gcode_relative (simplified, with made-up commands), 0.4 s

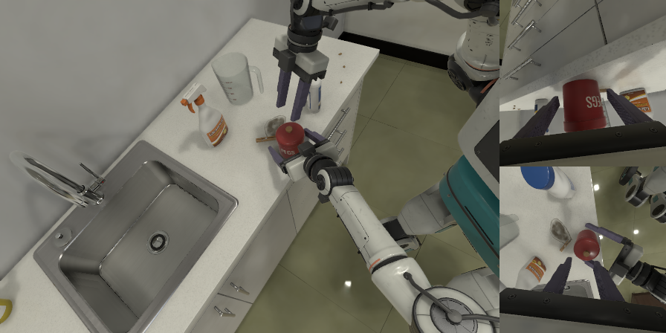R 398 -385 1004, 30 10 -95, -32 95 0, 50. L 408 -380 865, 15 -85 -50, 99 17 0, 109. Camera 501 81 1554, 5 -52 -85, -95 25 -21

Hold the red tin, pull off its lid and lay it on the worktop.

T1 G91 G1 X-1.1 Y5.8 Z-7.3 A0.0 B-0.9 C1.1 S50.0
T2 G91 G1 X0.0 Y0.0 Z0.0 A0.1 B-0.1 C-0.1 S65.1
